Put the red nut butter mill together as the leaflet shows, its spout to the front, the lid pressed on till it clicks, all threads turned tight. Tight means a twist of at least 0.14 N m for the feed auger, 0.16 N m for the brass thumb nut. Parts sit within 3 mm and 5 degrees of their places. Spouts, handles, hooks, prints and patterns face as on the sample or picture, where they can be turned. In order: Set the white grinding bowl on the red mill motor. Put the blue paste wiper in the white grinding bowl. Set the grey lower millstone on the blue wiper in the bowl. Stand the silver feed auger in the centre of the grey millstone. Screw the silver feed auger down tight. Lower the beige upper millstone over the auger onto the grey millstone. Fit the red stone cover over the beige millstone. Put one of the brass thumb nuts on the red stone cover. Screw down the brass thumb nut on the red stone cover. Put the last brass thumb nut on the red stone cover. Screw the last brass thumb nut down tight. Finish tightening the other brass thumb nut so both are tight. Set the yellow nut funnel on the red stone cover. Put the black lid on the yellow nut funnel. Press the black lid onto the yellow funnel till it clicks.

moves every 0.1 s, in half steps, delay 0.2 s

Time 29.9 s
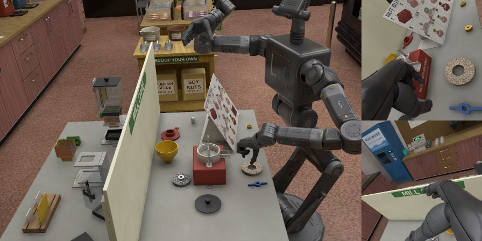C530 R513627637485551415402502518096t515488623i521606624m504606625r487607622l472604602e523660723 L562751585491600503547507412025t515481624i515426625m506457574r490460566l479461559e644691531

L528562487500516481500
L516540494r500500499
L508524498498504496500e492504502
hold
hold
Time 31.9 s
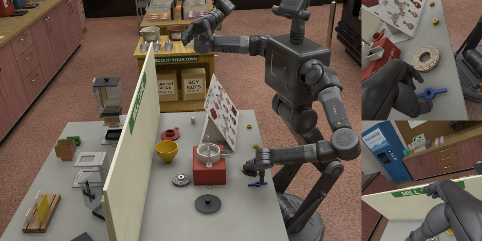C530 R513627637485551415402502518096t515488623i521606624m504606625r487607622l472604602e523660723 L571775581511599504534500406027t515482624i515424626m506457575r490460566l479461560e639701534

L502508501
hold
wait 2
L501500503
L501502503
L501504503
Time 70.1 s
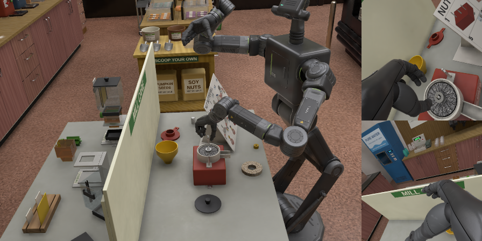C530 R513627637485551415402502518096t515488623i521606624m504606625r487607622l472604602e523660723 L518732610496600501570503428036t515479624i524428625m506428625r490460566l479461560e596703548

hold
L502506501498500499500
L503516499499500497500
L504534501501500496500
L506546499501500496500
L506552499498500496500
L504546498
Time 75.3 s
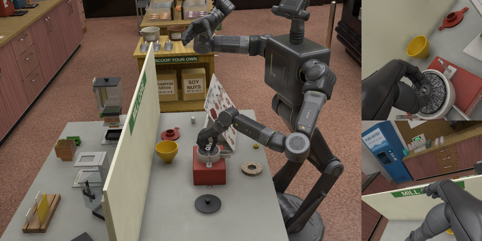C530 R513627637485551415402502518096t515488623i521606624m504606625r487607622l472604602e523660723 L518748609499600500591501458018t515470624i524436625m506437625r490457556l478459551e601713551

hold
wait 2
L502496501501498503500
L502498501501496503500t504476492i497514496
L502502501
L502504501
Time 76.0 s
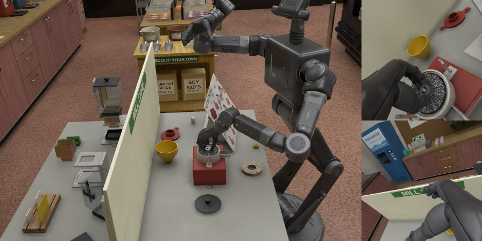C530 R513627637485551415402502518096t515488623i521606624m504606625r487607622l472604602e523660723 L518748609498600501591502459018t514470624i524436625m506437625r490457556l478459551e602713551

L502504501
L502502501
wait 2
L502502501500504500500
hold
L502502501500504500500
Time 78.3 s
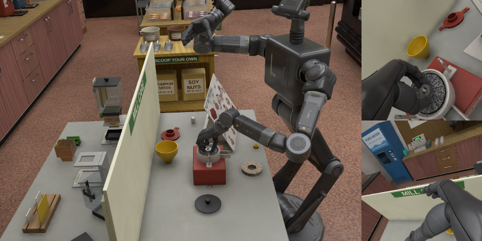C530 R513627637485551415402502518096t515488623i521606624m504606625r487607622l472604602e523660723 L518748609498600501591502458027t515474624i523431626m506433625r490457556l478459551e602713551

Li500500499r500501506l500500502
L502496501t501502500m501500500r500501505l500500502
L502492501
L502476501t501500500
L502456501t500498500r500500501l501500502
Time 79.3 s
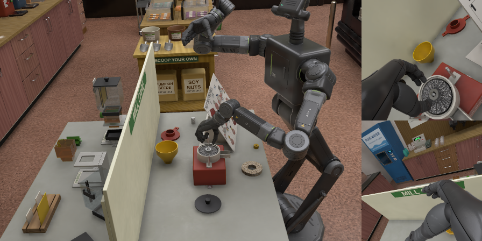C530 R513627637485551415402502518096t515488623i521606624m504606625r487607622l472604602e523660723 L518736609498600501591502458035t516479624i523428625m507428625r490460566l479461558e599709550

hold
hold
hold
L504494491498498506500
L510488478498494513500
L519476455498490525500
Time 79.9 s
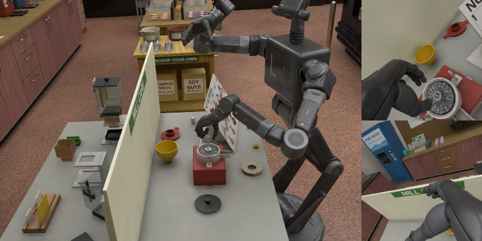C530 R513627637485551415402502518096t515488623i521606624m504606625r487607622l472604602e523660723 L519731609498600501591502458035t516478624i523428625m507428625r490460566l478461559e598707549

L529466438498486537500
L537458417497482546500
L540452405494482549500
L542448399492480542500
L539446396491478532500
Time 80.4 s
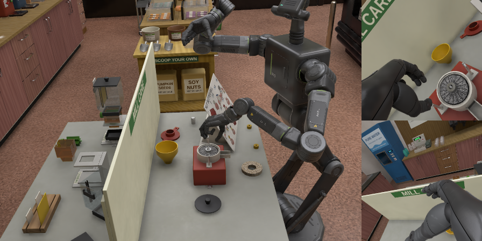C530 R513627637486551415402502518096t515488623i521606624m504606625r487607622l472604602e523660723 L523724594470595497591528468035t516478624i523428625m507428625r490460566l478461559e622705538

L536444397495476518500
L534444396499474509500
L534442393502472504500
L535442394508474503500
L535440391515474503500
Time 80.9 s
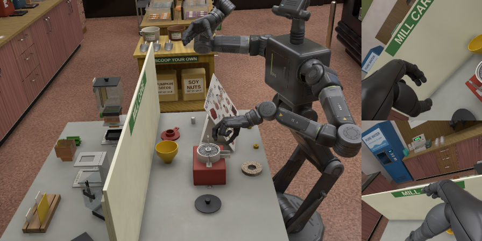C530 R513627637485551415402502518096t515488623i521606624m504606625r487607622l472604602e523660723 L532710566453587485588545485035t516478624i523428625m507428625r490460566l478461559e645688530

L535442394520474506500
L531450408522476507500
L526458424519480508500e548404517
L519470445513486506500
L511480464508490503500
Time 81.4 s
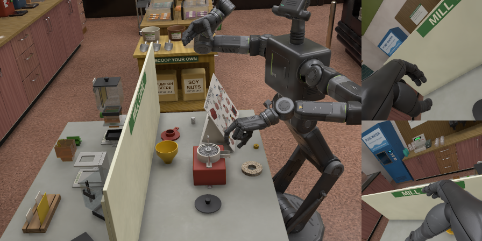C530 R513627637485551415402502518096t515488623i521606624m504606625r487607622l472604602e523660723 L541697540452587488586549511035t516478624i523428625m507428625r490460566l478461559e662658531

L505490484
hold
L501498503
L501498503
hold
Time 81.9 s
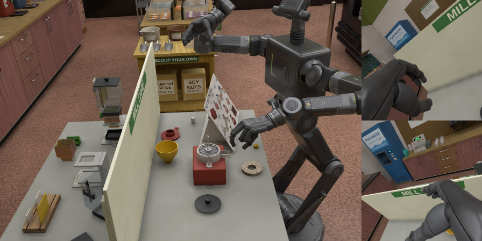C530 R513627637485551415402502518096t515488623i521606624m504606625r487607622l472604602e523660723 L543693534451587489585550519035t516478624i523428625m507428625r490460566l478461559e664654532

Rm500499500
Ri498500500m500485500r500492501l500499501
Ri496500500m500453485r500462496l502480507
Ri495500500m501445465r502437471l505448498
Rm502458453r502446450l507437471
Ri498500500m502482464r502473451l505458452
Rr501495472
Rm501498494l500500482
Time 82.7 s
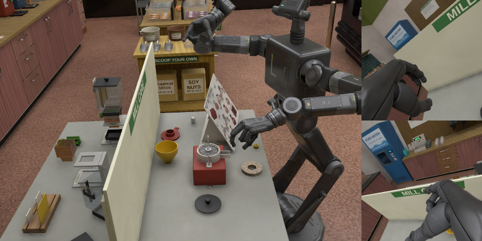C530 R513627637485551415402502518074t515488623i516605624m505549593r489545595l477553600e523660723 L543693534451587489585550519035t516478624i523428625m507428625r490460566l478461559e664654532

hold
R499500504m500500499r500500499l501500498
R495506508503498499500
R485520516507496497500
R473536528512492493500
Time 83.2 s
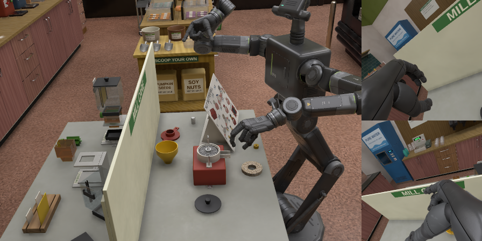C530 R513627637485552416402502518072t515488623i516605624m506543574r490540567l479538560e523660723 L543693534451587489585550519035t516478624i523428625m507428625r490460566l478461559e664654532

R462552540515488488500e503542535
R457566551518484488500e507554545
R454582563520480487500e512564551
R455592576520476487500e521568564
R459600585520472487500e530570575
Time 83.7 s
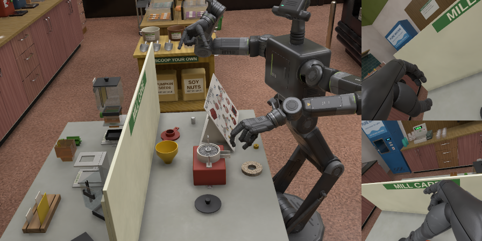C530 R505640646498562422401508509072t515488623i516605624m506544574r490540567l479539560e524672733 L543693534451587489585550519035t516478624i523428625m507428625r490460566l478461559e664654532

R466606597519470486500e539568580
R474608607515466488500
R484604613513464492500
R492596619509464497500
R500586621506464499500
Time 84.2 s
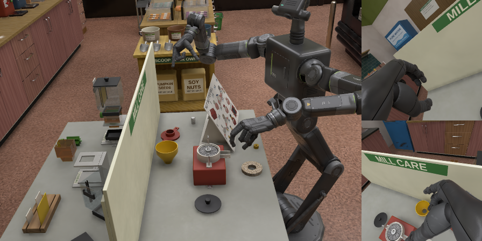C530 R497665667522572434403519487072t515488623i516605624m506544574r490540567l479539560e532686749 L543693534451587489585550519035t516478624i523428625m507428625r490460566l478461559e664654532

R507578621502466504500e578518586
R513562616502468508500e578502582
R517548609501470513500e574488574
R520536601502470516500e568480564
R519524589501474517500e561470554
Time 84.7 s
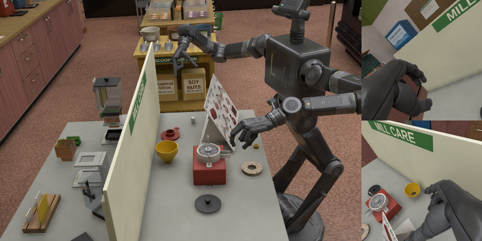C530 R498686697540575447411519460072t515488623i516605624m506544574r490540567l479539560e551693772 L543693534451587489585550519035t516478624i523428625m507428625r490460566l478461559e664654532

R515514576501476517500e552462545
R512508563501478517500e543462537
R509502551502482516500e533468526
R507496540502486516500e523466520
R505494529501488513500e521472516
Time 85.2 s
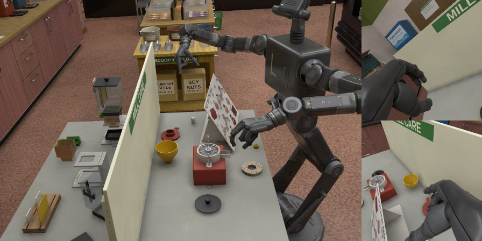C530 R502693720540581456420507440072t515488623i516605624m506544574r490540567l479539560e566686785 L543693534451587489585550519035t516478624i523428625m507428625r490460566l478461559e664654532

R502498518502490508500e511480509
R501496510e507490504
Re503496502
R500500500500500500500
hold
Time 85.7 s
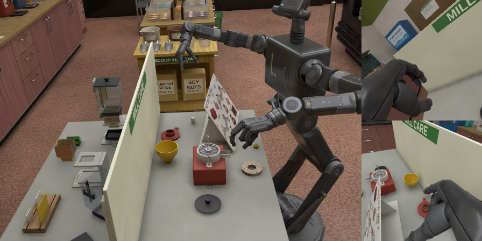C530 R504692727536585461426500433072t515488623i516605624m506544574r490540567l479539560e570680789 L543693534451587489585550519035t516478624i523428625m507428625r490460566l478461559e664654532

hold
hold
R498498499
R498496499t500503501i500498501
R498488499t500508501i500492501
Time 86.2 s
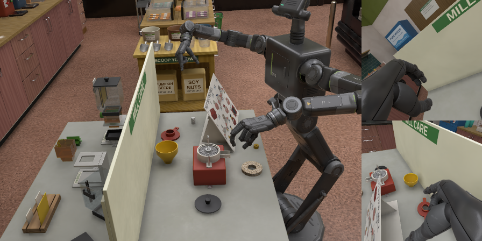C530 R504692727535585461426500433072t515488623i516605624m506544574r490540567l479539560e571679789 L543693534451587489585550519035t516478624i523428625m507428625r490460566l478461559e664654532

R500474500t500511501i500489501
R500448500t500512501i500488501
R500426500t500512500i500487500
R498404499t500512500i500487500
R499390497t500511500i500488500
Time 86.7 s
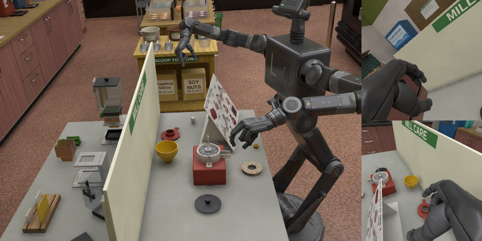C530 R503685727535585461426500433053t515500625i516592625m506544574r490540567l479539560e569679788 L543693534451587489585550519035t516478624i523428625m507428625r490460566l478461559e664654532

R499384497t500512500i500488500
R499390497t500510500i500495500
R501422498i500495500
R501464498t500506499i500490499m500500499r500501499l500501499e485480490
R500520500t500499500i500499500m500500501e525492521
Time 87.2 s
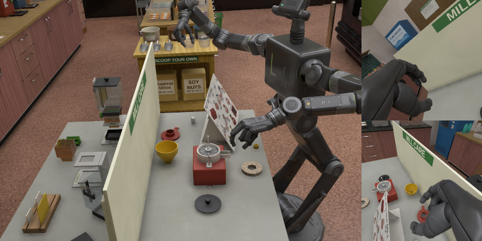C530 R503658727536585461426500433027t515518625i516576625m506544574r490540566l479539560e554676779 L543693534451587489585550519035t516478624i523428625m507428625r490460566l478461559e664654532

R501564503t500504499i500496499m500499500e551508538
R501600503t500499500i500504500m500500501e568510546
R501614503i499502500
R500624500
R500624500
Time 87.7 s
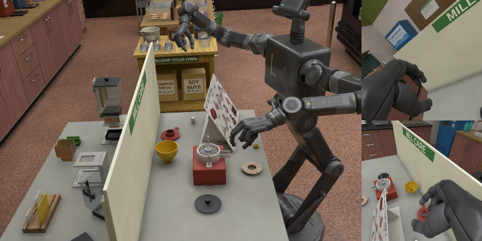C530 R503671727536585461426500433021t515521624i516572625m506543574r490541566l479539559e560675784 L543693534451587489585550519035t516478624i523428625m507428625r490460566l478461559e664654532

R499626497
R498626499500500500500
R498626499
R500626500
R500626500
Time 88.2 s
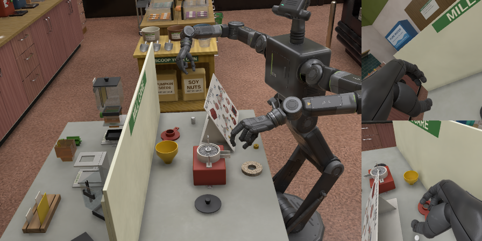C530 R503706727536585461426500433023t515520624i515573625m506544575r490541566l479539559e574668791 L543693534451587489585550519035t516478624i523428625m507428625r490460566l478461559e664654532

R497626501
R498626499
R500624500
R500622500
R500616500
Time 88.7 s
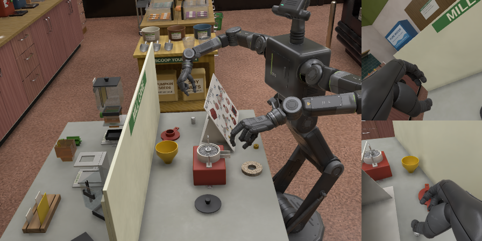C530 R503735727536585461426500433023t515520624i515573625m506544575r490541566l479539559e573677790 L543693534451587489585550519035t516478624i523428625m507428625r490460566l478461559e664654532

R499600497
R498580499
R498552499
R500530500
R500512500
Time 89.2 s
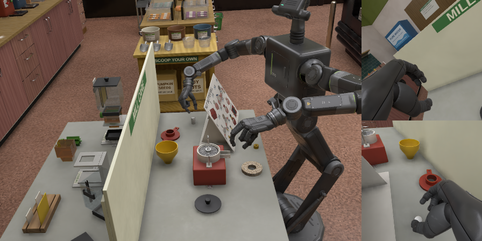C530 R503762727536584460426500433023t515520624i515573625m506544575r490541566l479539559e571696784 L543693534451587489585550519035t516478624i523428625m507428625r490460566l478461559e664654532

hold
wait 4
R498496499
hold
hold
hold
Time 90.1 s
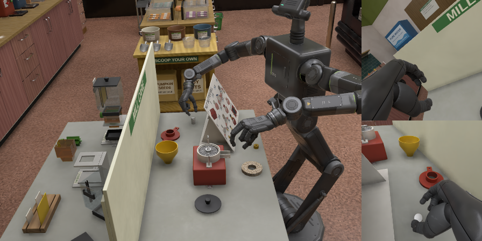C530 R503764727536585461426500433023t515520624i515573625m506544575r490541566l479539559e571697784 L543693534451587489585550519035t516478624i523428625m507428625r490460566l478461559e664654532

R500506500
R502514501
R503526499
R503534499
R503538499
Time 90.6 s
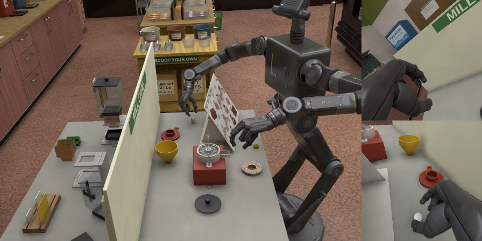C530 R503766727536585461426500433023t515520624i515573625m506544575r490541566l479539559e571698784 L543693534451587489585550519035t516478624i523428625m507428625r490460566l478461559e664654532

R502534501
R500526500
R500516500
hold
R500502500
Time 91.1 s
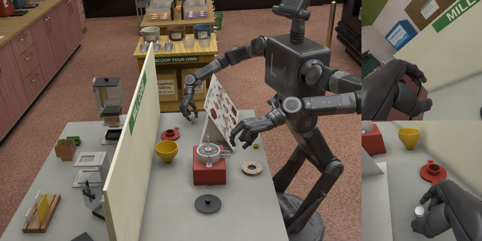C530 R504774727536585461426500433023t515520624i515573625m506544575r490541566l479539559e571703781 L543693534451587489585550519035t516478624i523428625m507428625r490460566l478461559e664654532

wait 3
Rt500504500i500496500
hold
Rt500504500i500496500
Rt500504500i500496500
Ri500496500
